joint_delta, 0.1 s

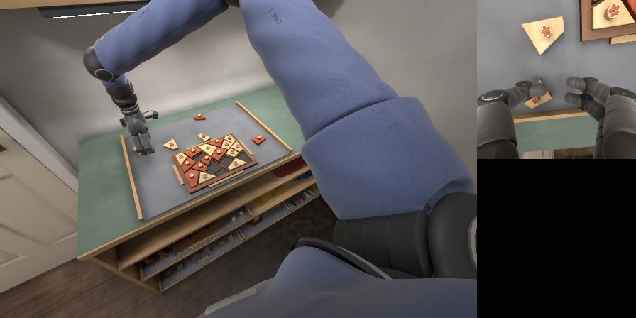R joints 114 12 -126 90 -60 23 -2, 828 -10 892, 0 -1 -100, -98 20 0, 29, tips 0 -27 158, 15 25 160, -15 25 160. Torso joints 619. Base. Camera 126 -44 1435, 59 -35 -73, -51 -86 0

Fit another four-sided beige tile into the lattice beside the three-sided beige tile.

R489452484419513531430500t500500500i500500500m500501500 T498 B500500500
